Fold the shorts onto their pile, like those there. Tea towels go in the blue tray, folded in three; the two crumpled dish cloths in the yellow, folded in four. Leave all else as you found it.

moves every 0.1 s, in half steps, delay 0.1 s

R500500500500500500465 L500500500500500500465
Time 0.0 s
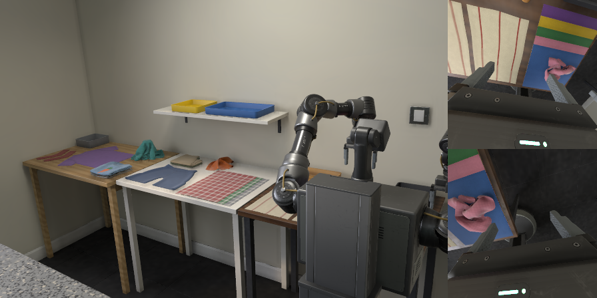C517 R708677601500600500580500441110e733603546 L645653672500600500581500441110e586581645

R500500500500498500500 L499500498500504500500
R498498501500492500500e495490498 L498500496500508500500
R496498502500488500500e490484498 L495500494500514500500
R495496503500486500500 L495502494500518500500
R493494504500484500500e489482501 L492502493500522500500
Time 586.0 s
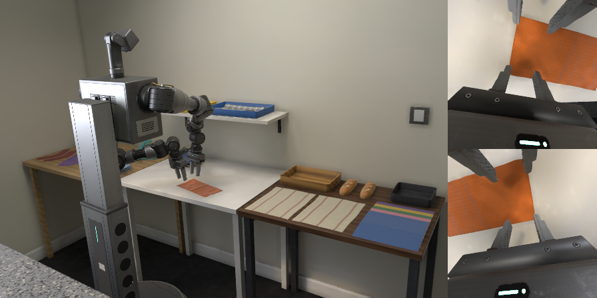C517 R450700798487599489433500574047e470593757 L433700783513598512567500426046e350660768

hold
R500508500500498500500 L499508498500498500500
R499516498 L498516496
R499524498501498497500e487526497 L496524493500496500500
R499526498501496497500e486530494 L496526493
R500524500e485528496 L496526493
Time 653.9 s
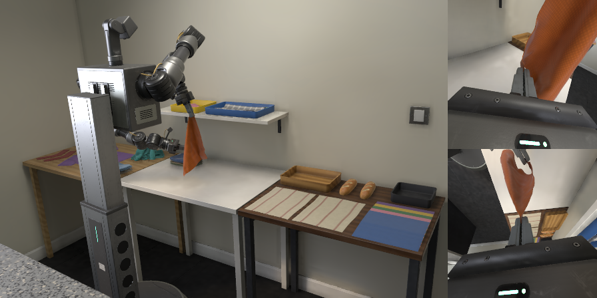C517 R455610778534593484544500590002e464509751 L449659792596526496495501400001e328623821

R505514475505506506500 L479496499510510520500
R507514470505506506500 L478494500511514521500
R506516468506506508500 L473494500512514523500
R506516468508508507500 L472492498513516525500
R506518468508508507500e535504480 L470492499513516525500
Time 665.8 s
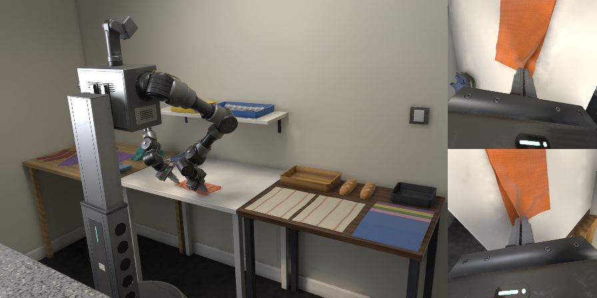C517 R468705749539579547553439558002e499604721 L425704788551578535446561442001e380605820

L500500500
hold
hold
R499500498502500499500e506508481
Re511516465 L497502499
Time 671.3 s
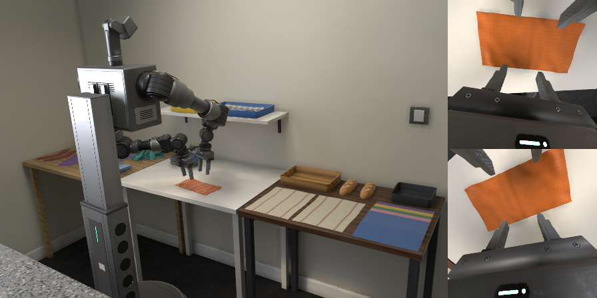C517 R464692784487599494436497577060e489599736 L444692769512598514565503424060e360644768

R493504508496484497500 L510506497496486497500
R496502506497490499500 L508502498497490499500
hold
hold
hold
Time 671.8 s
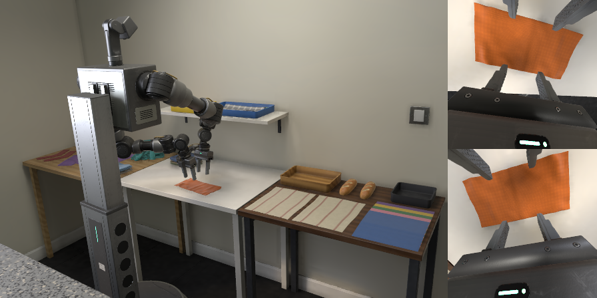C517 R462693786489599489428499569060e483598741 L446693769512599512573500432060e362643766

R500528500 L499528498
R499556498499500498500 L499554498
R499572498 L500568500
R502564499 L503560501501500497500
R502542499 L502540499
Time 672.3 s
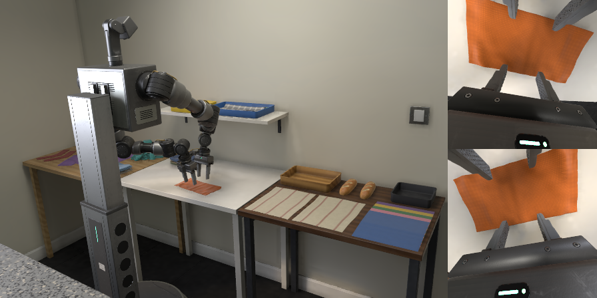C517 R462701785489599489427500569060e477602742 L446702769511599513573500432060e363643767

R502516499500498500500
R500500500
L499500498
hold
hold
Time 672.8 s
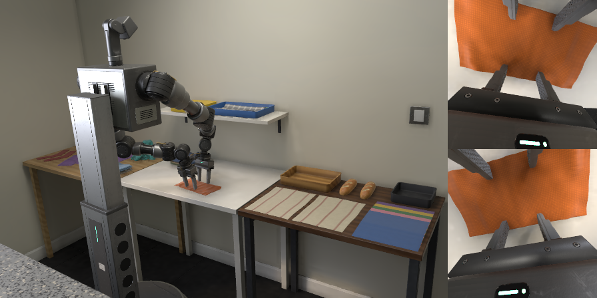C517 R463707785490599488427500568060e473604744 L447707768513598513573500431060e363643767

hold
R500502500 L500502500
R500504500 L500504500
R499504498 L500506500
R499504498 L501506502
R499504498 L501506502
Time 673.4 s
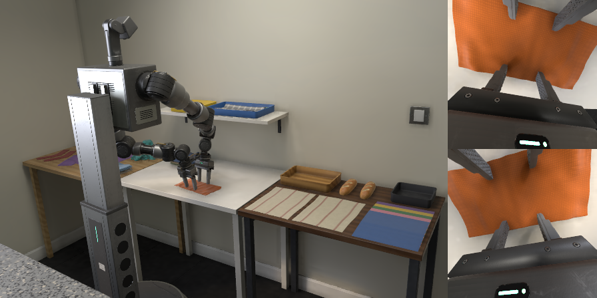C517 R463707785490599488427500568060e472604744 L446708768513598513573500431060e363643767

R500506500 L503506501
R500506500 L502506499
R500506500 L500506500
R497506499
R499506498500500500494 L498506501500500500493
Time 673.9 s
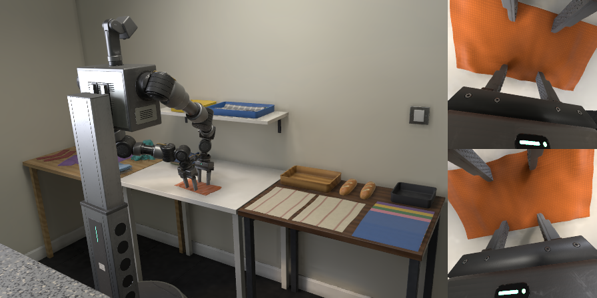C517 R463709785490599488427500568060e471605744 L447709769513598513573500431060e363643767

R500506500
R500506500500500500494 L500506500500500500493
hold
R502504499500500500494 L498508501498500501493
hold
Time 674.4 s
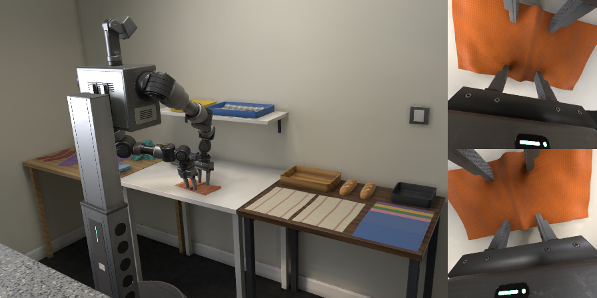C517 R462709785490599489427500568048e470605744 L447709769513598513573500431047e364643767

L498506501
R502506499
R502506499500500500494 L498508501500500500494
R502504499
R501504497498500501493 L498506501500500500494
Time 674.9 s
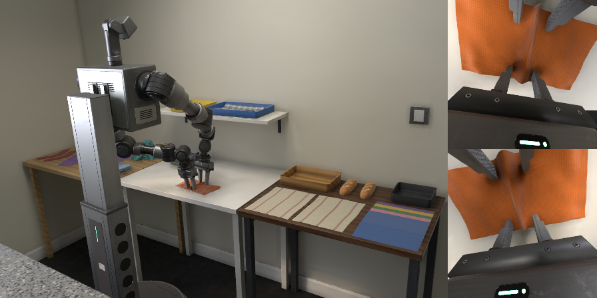C517 R462709785490599489427500568042e471605744 L447709769513598513573500431041e364643767

hold
L498508501
hold
R500506500500500500494 L498506501501500502494
hold
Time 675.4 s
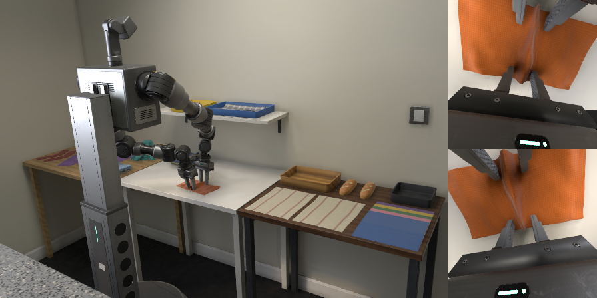C517 R462709785489599489427500568030e470605744 L447709769513598513573499431030e363643767

R502504499500502500494 L500508500500500500493
hold
R501504497500500500494 L498508501498500501494
L498506501
R502506499500500500493 L498506501500500500493
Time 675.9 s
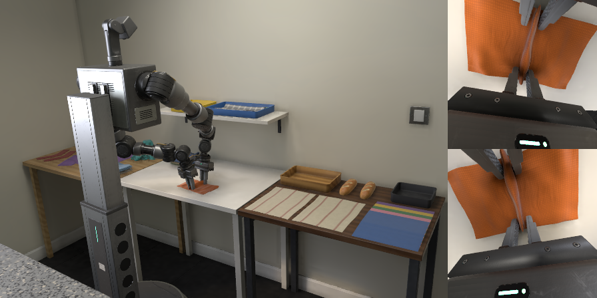C517 R462709785490599489427500568018e471605744 L447709769513598513573499431017e364643767

hold
L496508502
R500504500
R500504500498500501494 L498508501499500503494
R502504499498500501495 L498508501499500503494
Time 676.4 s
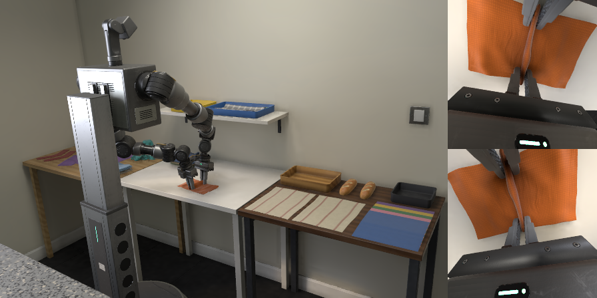C517 R462709785490599489427500569005e471605744 L447709769513598513573499431006e363643767

hold
hold
hold
L496506502500500500490
L496508502
hold
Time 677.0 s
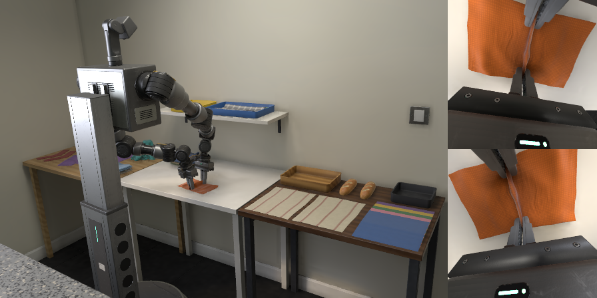C517 R462709785489599489427500569005e470605744 L447709769513598513573499431004e364643767

hold
hold
hold
hold
hold
hold
R502506499
hold
hold
R502504499
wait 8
R500506500
hold
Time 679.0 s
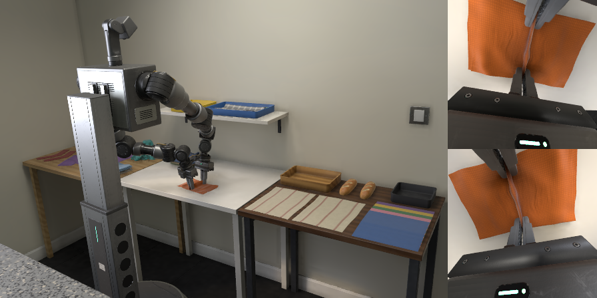C517 R462709785489599489427500569005e470605744 L447709769513598513573499431004e363643767

R502504499
hold
hold
hold
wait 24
Le500502487
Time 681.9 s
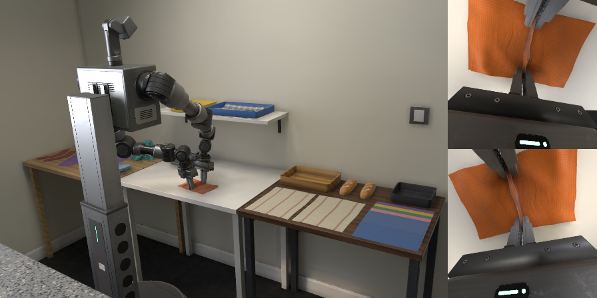C517 R462709785489599489427500569005e470605744 L447709769513598513573499431004e363643767

L496506502
R501500497 L496502502500500504500
R502494499 L496498502
R502486499 L498490501500500504500
R502476499502500499500 L500480500
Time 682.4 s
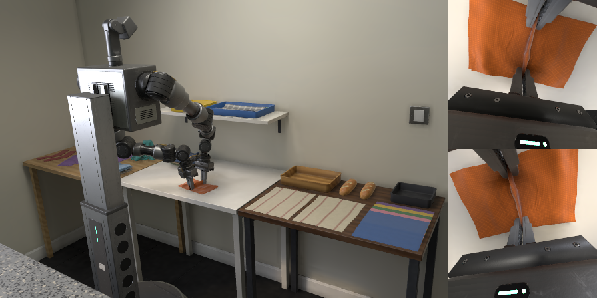C517 R462709785489599488427500569005e471605744 L447708769512599513573500431004e364643765

R500464500 L499466498
R500454500 L499454498
R500442500 L500442500
R500430500 L501432502
R500418500e547448503 L501418502
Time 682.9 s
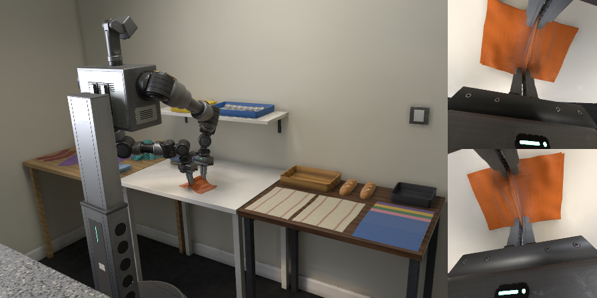C517 R463699785490599489427500569005e480601741 L447699769511599513573501431004e363643766

R500414500e545434509 L500414500
R499418498e539428511 L499418498
R499438498e527444509 L499440498
R499468498 L502468499
R500490500
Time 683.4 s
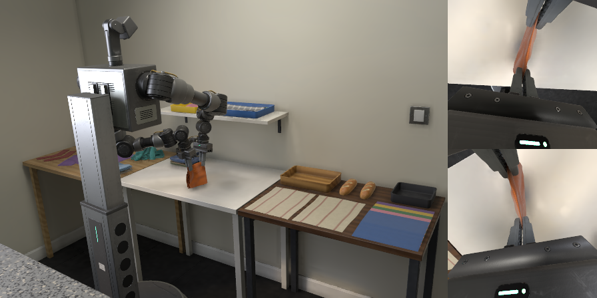C517 R462680785490599490427500569005e490587742 L447680769511599513573501431004e365642767

hold
R500500500 L500502500
hold
hold
hold
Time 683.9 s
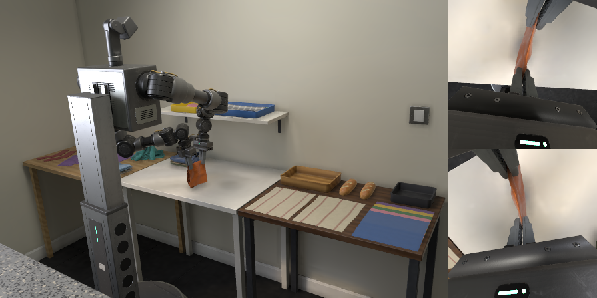C517 R463679785490599489427500569005e491586742 L447679769511599513573501431004e365642767

hold
hold
R498500501
R497500499
hold
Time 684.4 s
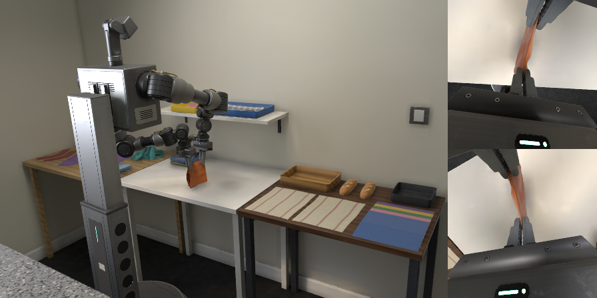C517 R462679785490599489427500569005e491586742 L447679769511599513573501431004e365642767

hold
hold
hold
hold
R500500500
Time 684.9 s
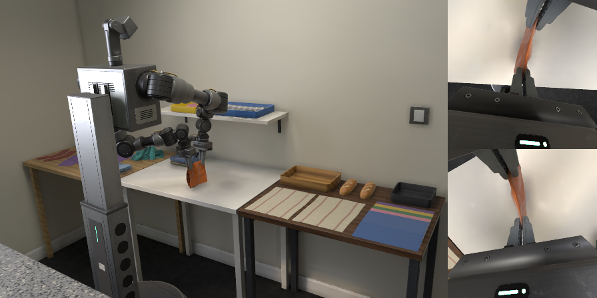C517 R462679785490599489427500569005e491586742 L447679769511599513573501431004e365642767

hold
hold
hold
hold
R496500509501506502500 L492500511501506502500
R491500518503512505500 L483500524504512504500
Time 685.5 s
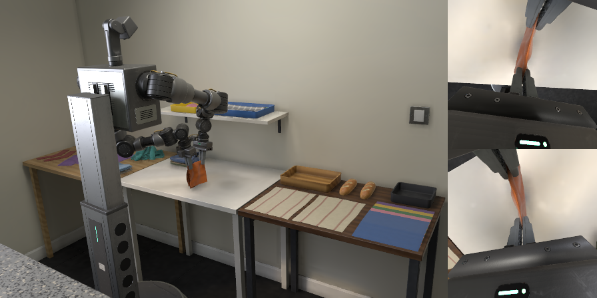C517 R462679785489599489427500569005e491586742 L447679769511599513573501431004e365642767

R487500527506520508500 L475500539507518505500
R485500532509524509500 L472500548508524507500
R483502538509526509500 L469500554509528509500
R482500540510528511500 L467500555512530510500
R482500540510530511500 L466500557512530510500
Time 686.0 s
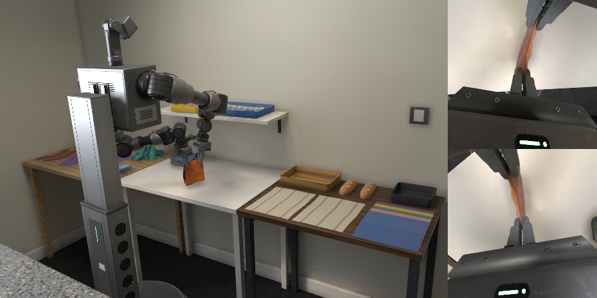C517 R459679792481598497441491581005e490588741 L441679779508598517558509419004e361643770

R481500539511530512500 L468500556512528510500
R482500536514528511500 L470498556513528509500e473498540
R482498536518528509500 L473498554517528507500e471496548
R483496533520526508500 L474498556521528505500e469494549
R484494535520528508500 L474496556521528505500e469494545
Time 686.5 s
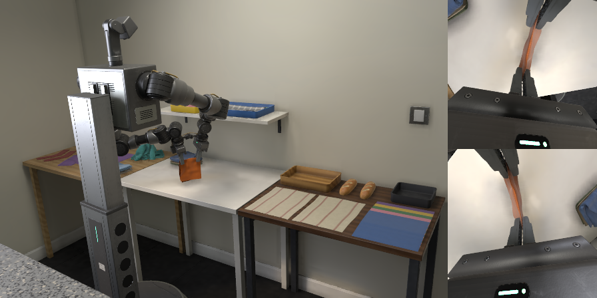C517 R454679802474596514464477590005e491592738 L434679793507596527536523410004e355643779

R482494536521528507500 L474494556521528505500
R482494536521528507500 L476492555519528506500
R482494531521528507500 L477492556521528507500
R484490530520528508500 L480492553521528507500
R484490526520528508500 L481492550521528505500
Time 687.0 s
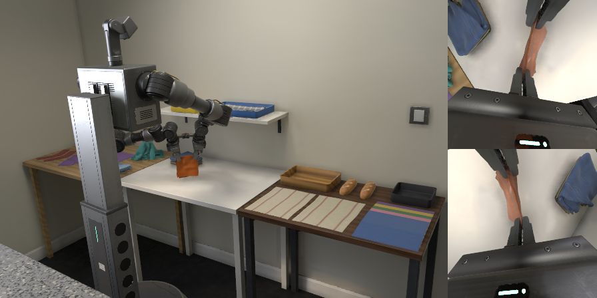C517 R450678810474590536487460591005e493599732 L428678807510590542513541409004e347641790

R484488526519528506500 L483490547518528504500
R486488521519528502500 L487488545517528503500
R487486518519528497500 L490484543518530500500
R488480517518530495500 L494480541518530495500
R488476515518530495500 L497474542517530494500
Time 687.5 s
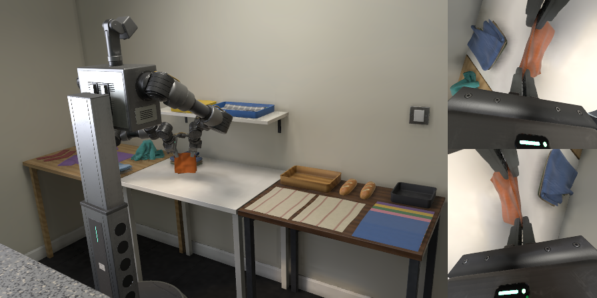C517 R447675815484582555509446584005e493606725 L424675818520583552491555417004e339635803

R489470514518530495500 L497470539515530495500
R488468513516528496500 L497466538516530496500
R490462512516528496500 L497464533516530496500
R490460512516526496500e488506506 L497460530514528497500
R490456512514524497500e488500513 L496458527512524496500
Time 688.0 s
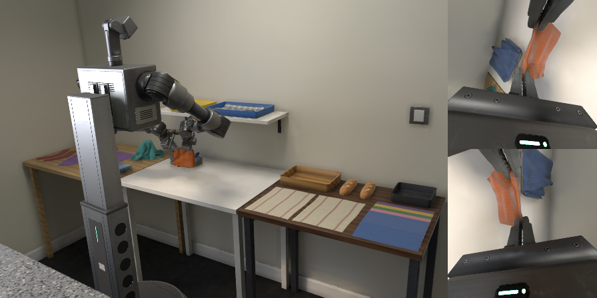C517 R444667819501574567526435571005e490611723 L424667827538574556474566430004e332623821

R490452512512522496500 L493454526512522496500
R488446511512518494500 L492446524512518496500
R488438511512514494500 L492438520511514495500
R489434510511512495500 L493434513511510495500
R490432507509510495500 L495430512509508495500e470522481
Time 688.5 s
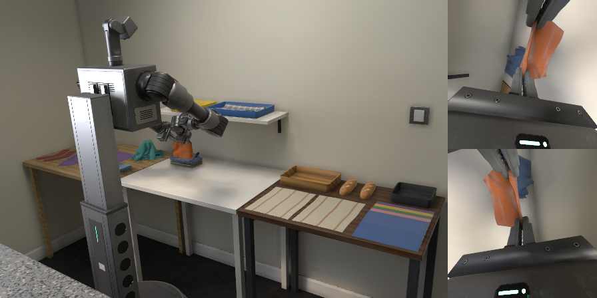C517 R441654822515566574534427559005e487611727 L422654833549567555466573441004e325611831

R491436505506508495500 L497436508507508496500e470574432
R492442506506506495500 L497438508506506495500e482608393
R491450505505504497500 L497444508507504496500e507626358
R494452505505504497500 L496446509507502496500e539626325
R494450505505504497500 L494444510505502497500e573610308
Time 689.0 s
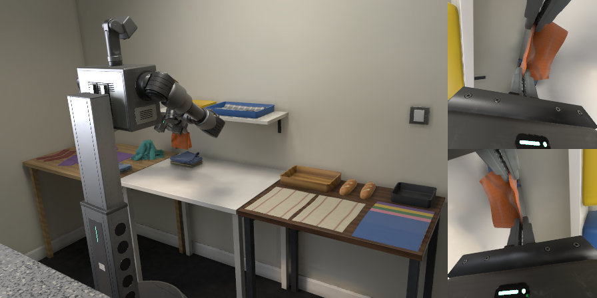C517 R439640823522561576535422553004e483612730 L421640835555563556465577447004e321629812

R493440508507502496500 L491432513507500496500e606576314
R489428510506500495500 L488422517509500495500e617540354
R489414514508502494500 L484408522511498495500e615510408
R487404518508502494500 L484398522511500495500e604492461
R487400522508502494500 L485394523508500494500
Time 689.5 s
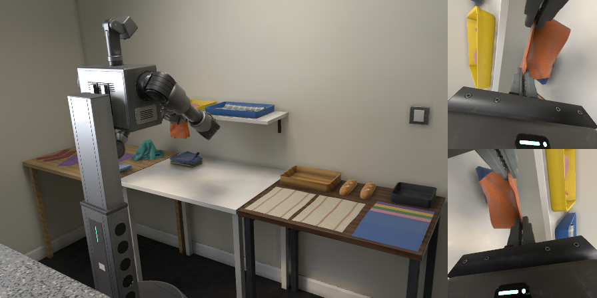C517 R437622826525556579532418548004e476614733 L419623838557557559467582452004e345646770

R487400522509500495500 L488396524508500494500
R490400525507500496500 L493398526507500496500
R497402529505500497500 L497400529505500497500
R501404533504502496500 L501402533505500497500
R504404538 L505404540
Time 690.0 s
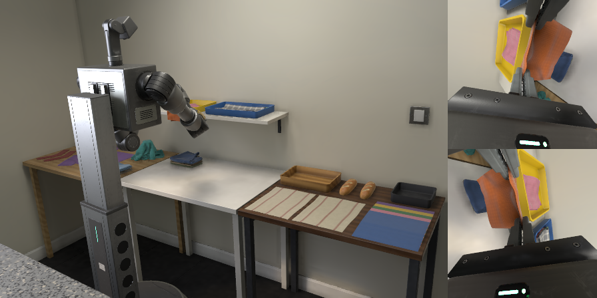C517 R435598832527551582530415544004e462613741 L416598845559552561470585457004e365640779

R506416538504500498500 L506416539504500498500
R506434533504500498500 L507432532
R504456521 L505456520
L502478508502500499500
R502494499
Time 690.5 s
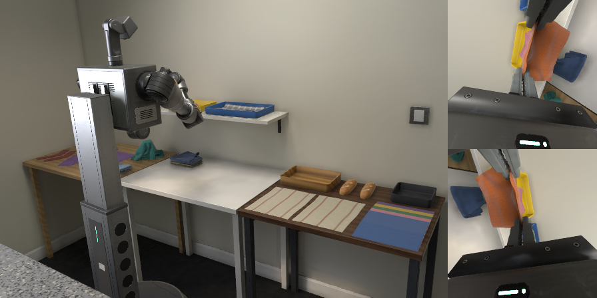C517 R436582840528549583528414542004e456604751 L418581852560550562471586459004e376628795

hold
hold
hold
R500500500
L502500499
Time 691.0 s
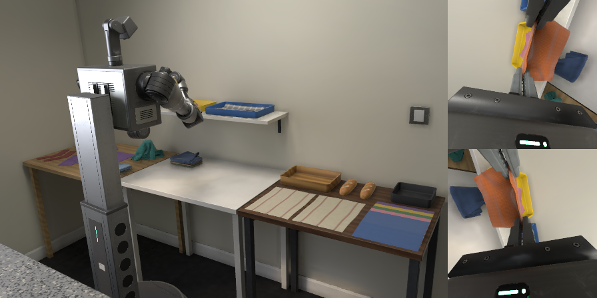C517 R436581840528549583528413541004e456603751 L418581852560550562471586459004e377628796

R502500499 L502500499
hold
hold
hold
hold
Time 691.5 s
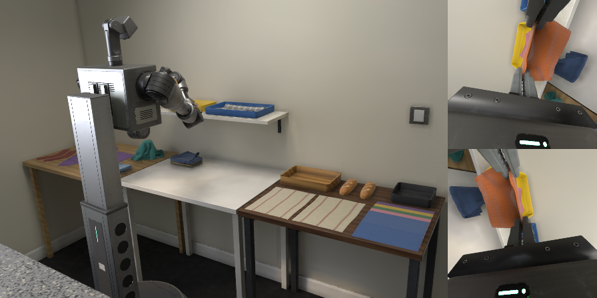C517 R436582840528549583528413541004e456603751 L418581852560550562471587459004e377628796

hold
hold
hold
R510486515 L511488517
R521476532498500501500 L520478535497500499500
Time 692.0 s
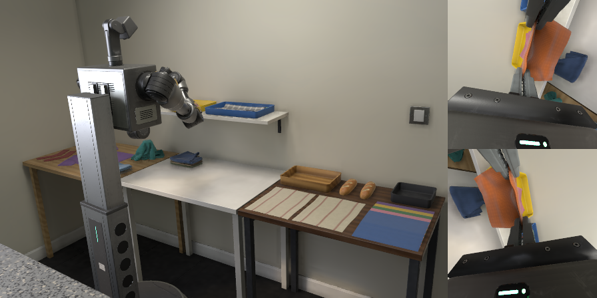C517 R436581840528549583528413541004e456603751 L418581852560550562471586459004e377628796

R534470550 L532472554
R541476560499500503500 L538476562498498501500
R547484566499500503500 L545486567
R550492569 L548494572
R555498573498500501500 L552498577500500500500
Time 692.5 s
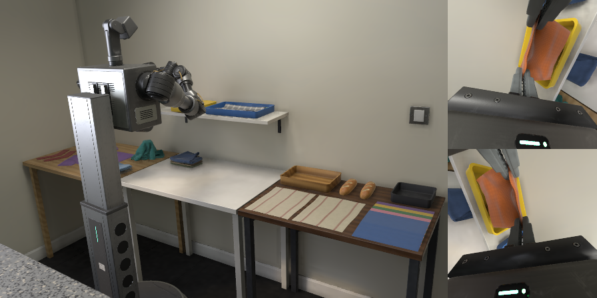C517 R445576853527550582530415543004e459594755 L427576866560551562471585457004e382620803

R558500578 L556500579
R558502578 L556502579498500501500
R556502575500500500500 L552504577
R550506569 L549504570
R547508562 L544508561504500498500
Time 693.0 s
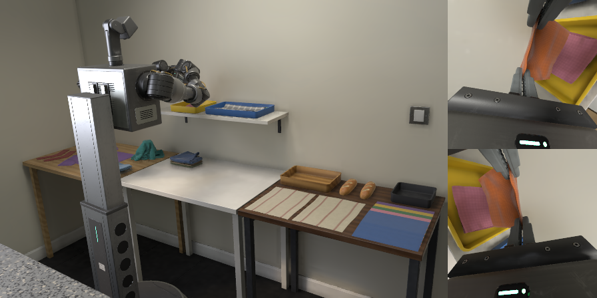C517 R458577872527552581530415544004e465577760 L440577885559553561470585456004e387611809

R540514552504500498500 L538514553
R533516544 L531518543504498498500
R527522531504500498500 L523522533504498498500
R518522522504500498500 L516524523504500498500
R513524513 L510524515504500498500
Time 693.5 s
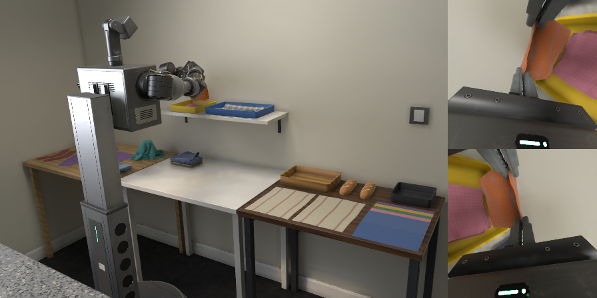C517 R467581884527550582529414542004e461567763 L448581896560551562471586457004e389606812

R509518509 L506520508
R506512504502500499500 L503512505
hold
hold
hold
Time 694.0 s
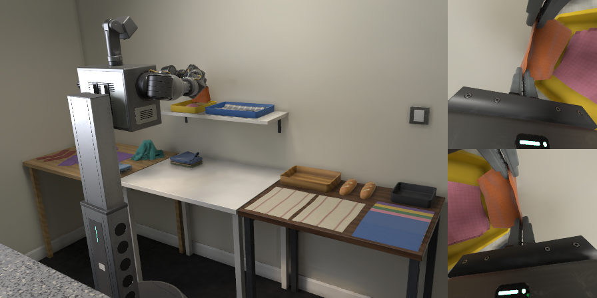C517 R468584885528549583529414541004e460567764 L450584898560550562472586459004e389607811

hold
hold
hold
hold
hold
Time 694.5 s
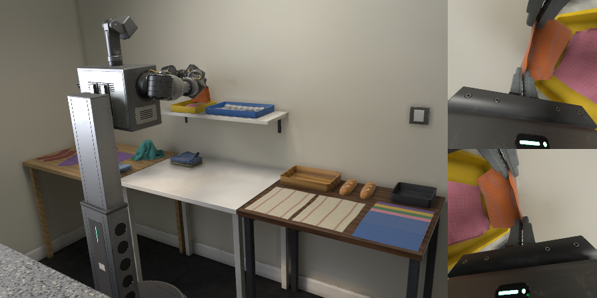C517 R468584885528549583529414541004e460567764 L450584898560550562472586458004e389607811

hold
hold
hold
hold
hold
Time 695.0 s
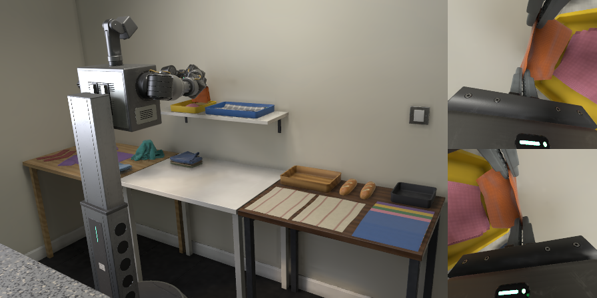C517 R468584885528549583529414541004e460567764 L450584898560550562472586458004e389607811

R498508496 L498508496
R497516495 L497516495502500499500
R498522492 L496522493
R497522490 L495522491
R494518488498500501500 L494518488498500501500
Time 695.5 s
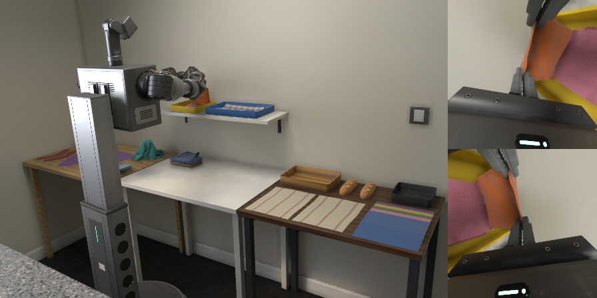C517 R468587884528549583529414541004e461569763 L449587897560549563472587459004e388609810

R489514483496500502500 L490514485497500504500
R486508480495500503500 L486508480496500504500
R484510477493500504500 L481510476494500505500
R482512473492502506500 L479514472491500505500
R480516470492500506500 L479518472490500507500
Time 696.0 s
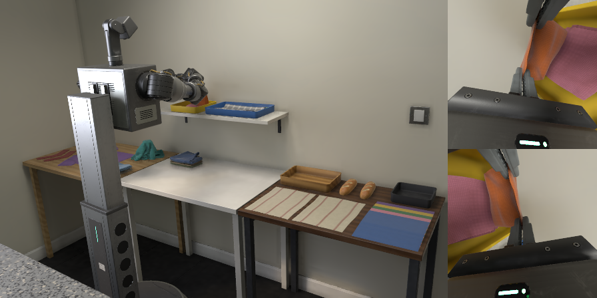C517 R465591880527553581531416545004e463574761 L446591893559553561470584456004e387612808

R479518472492500506500 L480516474492500506500
R484516477491500505500 L484516477492500506500
R488508486 L488510486
hold
R499500498
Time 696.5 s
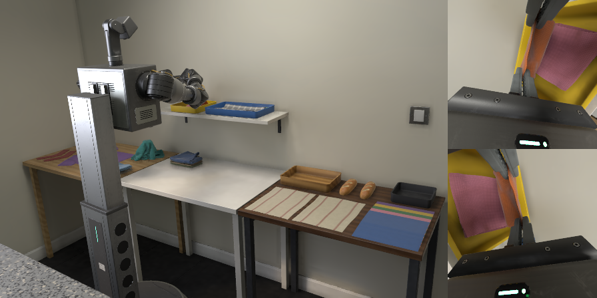C517 R461594875525558577534420549004e463579760 L442594887557559557466580451004e385615806

R502500499
hold
R497502495499500503500 L497502495
R490508485497500504500 L491508487497500504500
R486516476496500504500 L484516477496500504500
R481520471494500505500 L479520472494500505500
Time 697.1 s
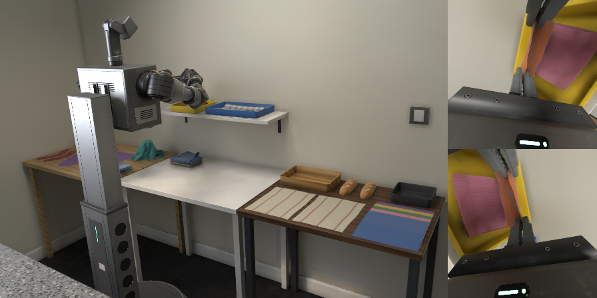C517 R460595874524559577535421550004e463581759 L442595886557560557466580450004e385616805

R481522471494500505500 L478524471494500505500
R482524473493500504500 L481524476492500506500
R486524478493500504500 L483526480492500506500
R487526482494500505500 L487526482494500505500
R490526485494500505500 L488526486496500504500
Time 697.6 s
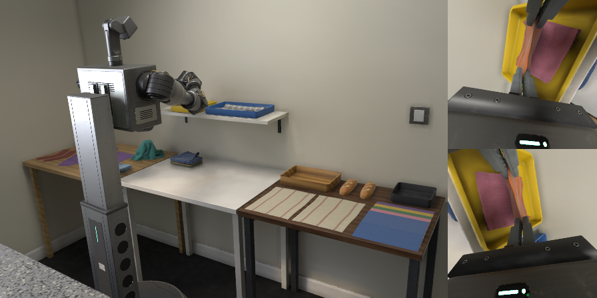C517 R456600867521564574538425554004e462588757 L437600880554566553462575446004e382620803

R491526487493500504500 L489526488496500504500
R492522488495500503500 L492524488495500503500
R493520490496500502500 L494520492495500503500
R496514493496500502500 L496514496
L497506499499500503500
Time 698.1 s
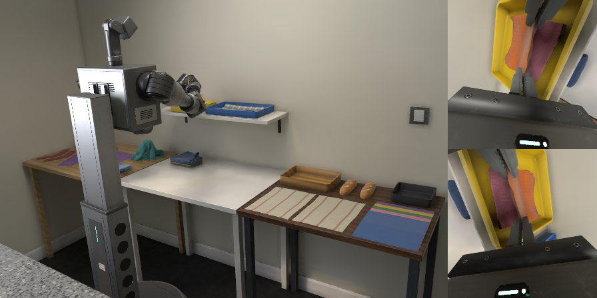C517 R453606864519568571540429558004e461591756 L435606877552569550460572443004e381623800

L500502500
R500500500
hold
R499500498500500500506 L497500499500498500510
R499500498 L497502499500498500506
